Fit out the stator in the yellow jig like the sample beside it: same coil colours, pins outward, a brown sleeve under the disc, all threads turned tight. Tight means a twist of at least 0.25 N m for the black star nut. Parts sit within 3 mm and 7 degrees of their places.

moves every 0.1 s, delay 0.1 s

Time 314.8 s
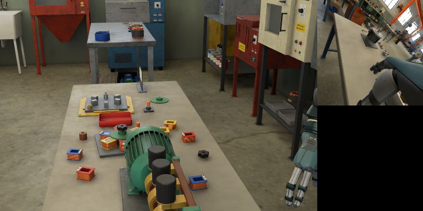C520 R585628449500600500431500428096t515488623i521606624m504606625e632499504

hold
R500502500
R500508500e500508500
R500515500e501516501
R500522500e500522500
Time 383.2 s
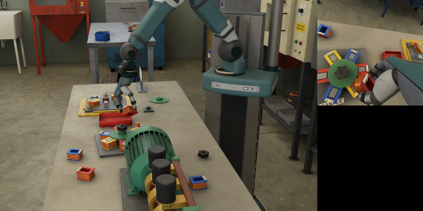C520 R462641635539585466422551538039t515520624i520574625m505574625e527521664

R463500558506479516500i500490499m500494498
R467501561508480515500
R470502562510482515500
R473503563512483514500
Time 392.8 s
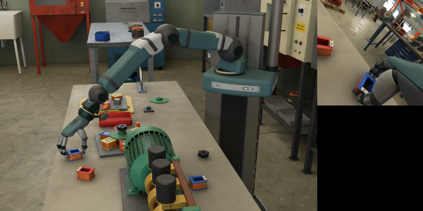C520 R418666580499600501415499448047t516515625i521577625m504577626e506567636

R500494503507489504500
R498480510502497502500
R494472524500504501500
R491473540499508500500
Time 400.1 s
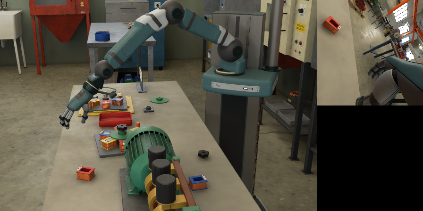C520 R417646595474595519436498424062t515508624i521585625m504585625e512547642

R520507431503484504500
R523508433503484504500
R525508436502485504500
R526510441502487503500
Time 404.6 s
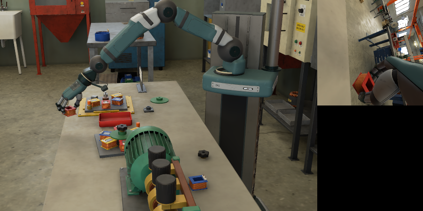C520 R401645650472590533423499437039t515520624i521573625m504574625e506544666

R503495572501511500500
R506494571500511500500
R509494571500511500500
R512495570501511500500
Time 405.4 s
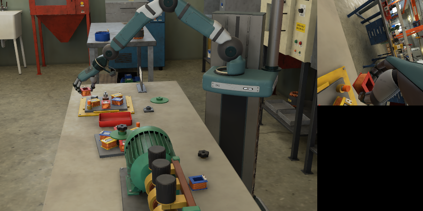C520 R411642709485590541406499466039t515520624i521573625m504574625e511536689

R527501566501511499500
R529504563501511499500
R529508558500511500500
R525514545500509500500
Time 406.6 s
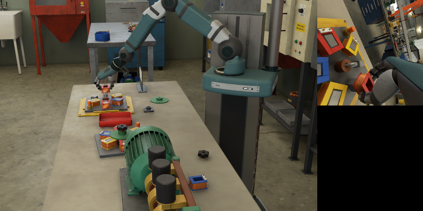C520 R427652743494589544401500486039t515520624i521573625m504574625e513538704

R500515500
R500516500
R501516499
R501514499
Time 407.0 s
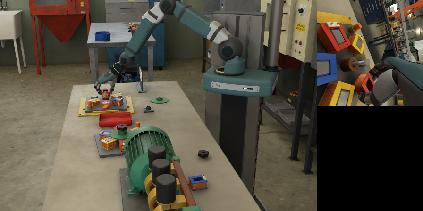C520 R427659743492589545401499485039t515520624i521573625m504574625e511543705

R501508499
R501503499
hold
hold
Rt500507499i500494499m500497499
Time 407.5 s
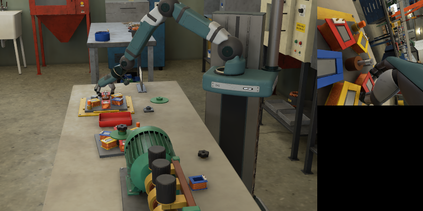C520 R427661743492589545401499485041t515519624i521575626m504575626e510544706

Rt500501500i500500501m500499500
Rt500498500i500502500m500502500
Rt500496500i500504500m500504500
Rt500490500i500510499m500510500
Rt500490500i500510499m500510499
Rt500493500i500506500m500506500
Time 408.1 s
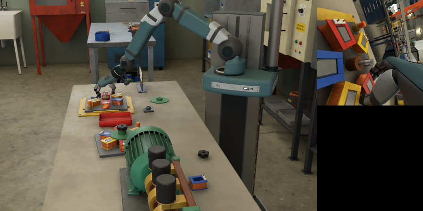C520 R427661743492589545401499485058t515511624i521584625m504584625e510544706

Rt500498500
hold
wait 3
R500492500
R500479500
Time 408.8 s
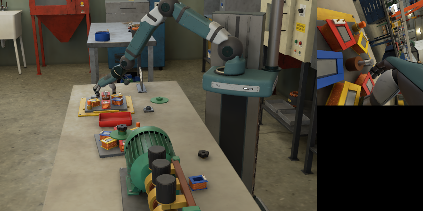C520 R427661743493589545401499485062t515509624i521586626m504586626e510543705

R503468495500499500500
R510465487500498500500
R518465476500497500500
R527468463500495500500
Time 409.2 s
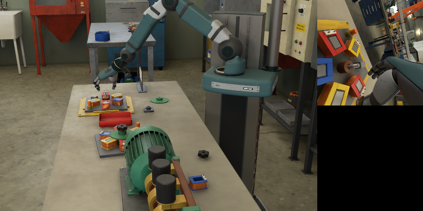C520 R430648739491589545401499483062t515509624i521586626m504586626e518531701

R533472454500494499500
R533475449500493499500
R531477445500491499500
R528479442500490499500
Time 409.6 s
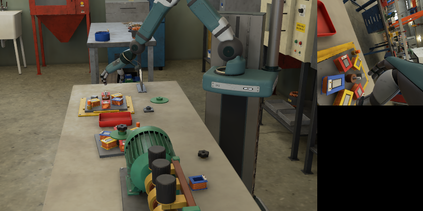C520 R443636719487589544404499474062t515509624i521586626m504586626e531517690

R526481440499489499500
R524483438499488499500
R522486437500487499500
R521488436500486500500
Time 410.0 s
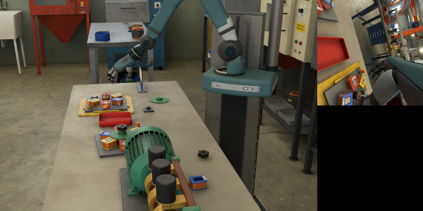C520 R454627694480589542409499458062t515509624i521586626m504586626e545509680

R521490434499485500500
R521491433499484499500
R522493433500484499500
R522495433500483499500
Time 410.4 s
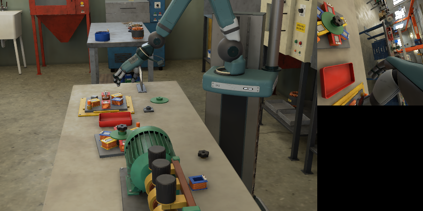C520 R463623667471589536421500439062t515509624i521586626m504586626e554506674

R524496434499483500500
R525497434499483500500
R528499434499482499500
R530500435500482499500
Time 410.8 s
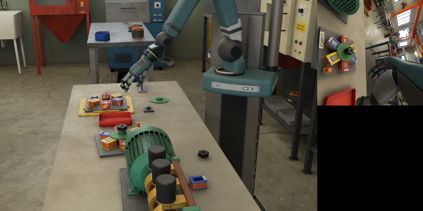C520 R472621641463589528439500421062t515509624i521586626m504586626e559505670

R532501435499482500500
R534502436499482500500
R536504438499483499500
R537506439499483499500
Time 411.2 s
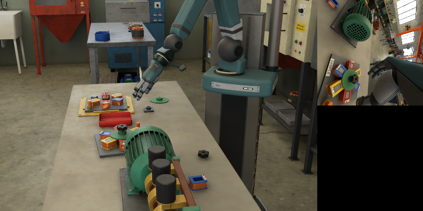C520 R485622615458589518461500408062t515509624i521586626m504586626e561505665

R539508440500483500500
R540510441500483500500
R540512441499484500500
R540514441499484499500
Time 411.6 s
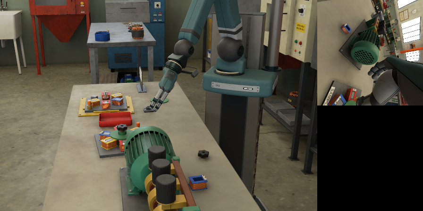C520 R500625591455589507485500401062t515509624i521586626m504586626e560508656

R539516441500485499500
R537519442499486500500
R535522442499487500500
R533525441499488500500
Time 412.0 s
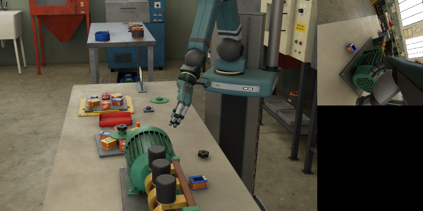C520 R515632567454589498505500400062t515509624i521586626m504586626e558514640

R530527441500490499500
R526529441500491499500
R522531444499492500500
R518533449499494500500
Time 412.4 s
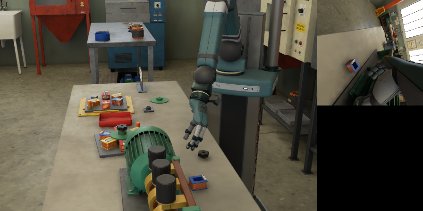C520 R526644543456589492519501402062t515509624i521586626m504586626e558526622

R513532461499496500500
R509531477499497500500
R505523489
R503511496
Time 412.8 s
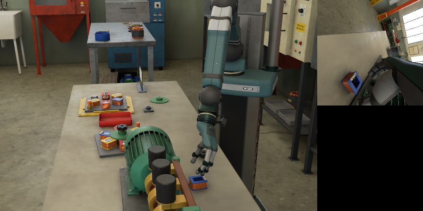C520 R530657529456589489525501403062t515509624i521586626m504586626e558538612

hold
hold
hold
R500508499
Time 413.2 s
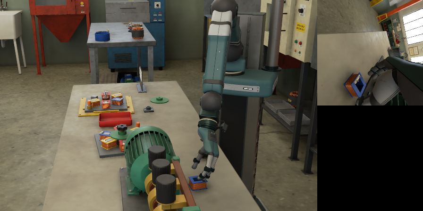C520 R530658528456589489525500403062t515509624i521586626m504586626e558538611

R499516499
R499519499500501499500
R499517500
R500510500
